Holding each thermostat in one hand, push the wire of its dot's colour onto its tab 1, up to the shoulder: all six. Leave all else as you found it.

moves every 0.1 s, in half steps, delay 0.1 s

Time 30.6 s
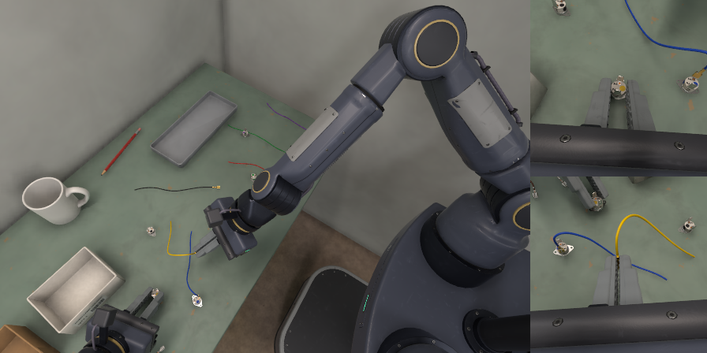C559 R479653295436570468446489583002e565561350 L459666277527563572594500465015e497582201

R449512466460456523500 L504510498
R450516463458456524500
R456520465462462522500
R460522466467468519500
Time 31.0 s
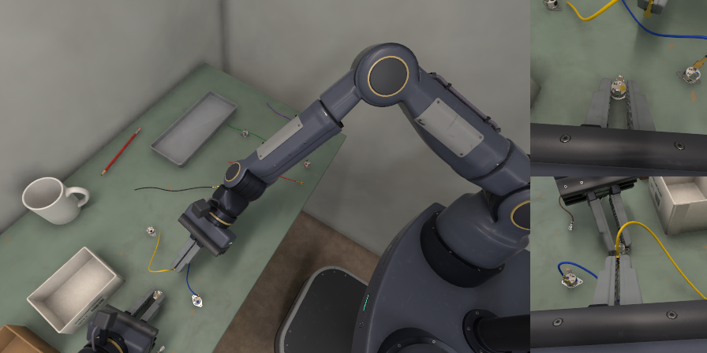C559 R469655287444546431422498563002e557577350 L460668277530563572592500461015e497584202

R468520464479482512500
R478516466
R488508479498500501500
hold
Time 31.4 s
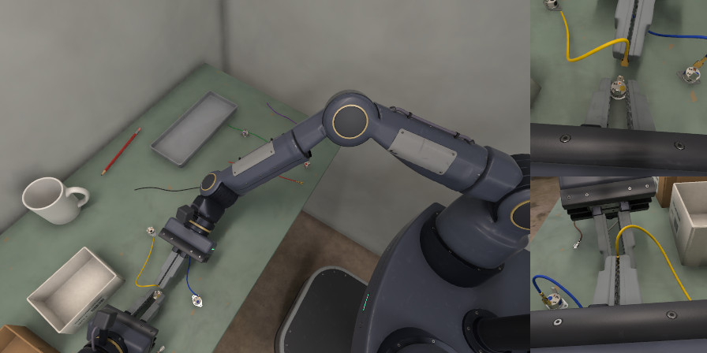C559 R461660279452529417413500550002e551596344 L460668277530563572592500461015e497584202

hold
hold
R503498501498502501500
R503502501496502502500
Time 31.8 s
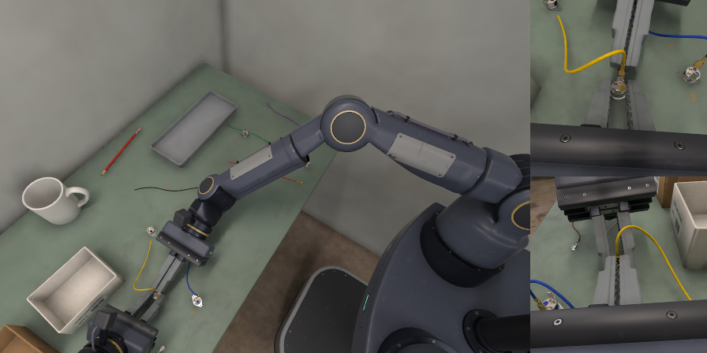C559 R461661278452529417413500550002e550597343 L460668277530563572592500461015e497584202

R503506501
R503508501
R503508501
R504508500
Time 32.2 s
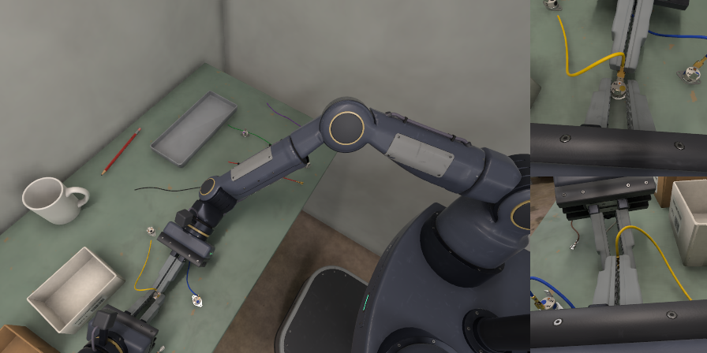C559 R461662278451527417414500551002e550599343 L460668277530563572592500461015e497584202

hold
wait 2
R503502501
R503498501502500499511
hold
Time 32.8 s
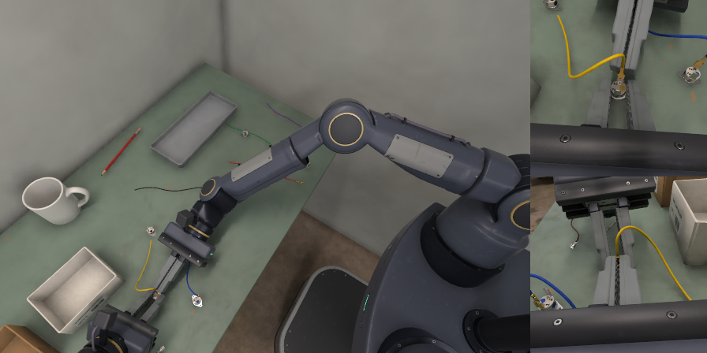C559 R461662278451527417414500551002e550599343 L460668277530563572592500461015e497584202

hold
hold
hold
hold
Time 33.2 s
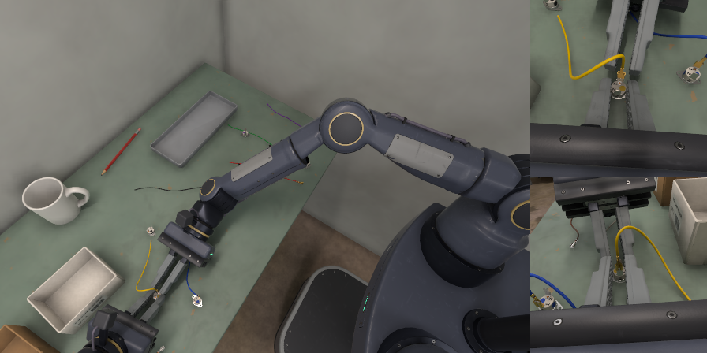C559 R461662278451527417414500551013e550599343 L460668277530563572592500461015e497584202

R502496499
R501492497
R500488496
R500488496
R500492496
